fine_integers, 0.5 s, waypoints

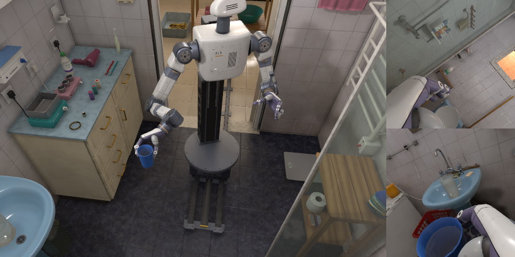R 547 -514 1024, 81 -33 -48, -38 -92 0, 56, tips 15 9 124, 21 80 125, 4 80 125, -13 79 122, -27 83 109. L 510 77 1151, 54 -83 12, -83 -55 -8, 96, tips 15 12 123, 21 -106 124, 4 -106 125, -13 -107 122, -28 -104 102. Base. Camera 1368 -482 2054, -66 16 -73, 24 97 -1
54712,-51410,102377,25012,-4936,14729,5596,1529,918,12439,2081,8000,12547,370,8027,12509,-1297,7880,12180,-2729,8314,10912,50984,7729,115067,14942,-8845,17569,9600,1501,1195,12310,2112,-10564,12424,397,-10618,12530,-1257,-10692,12154,-2815,-10436,10223,0,0,0

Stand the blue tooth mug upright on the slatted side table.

54603,-51387,102485,25021,-4917,14756,4100,1636,2783,12235,2063,6927,12441,392,7470,12403,-1274,7660,12163,-2731,8317,10910,50924,7726,115106,14930,-8830,17589,9600,1501,1195,12310,2112,-10563,12425,397,-10616,12531,-1257,-10692,12153,-2815,-10436,10223,-333,237,3295
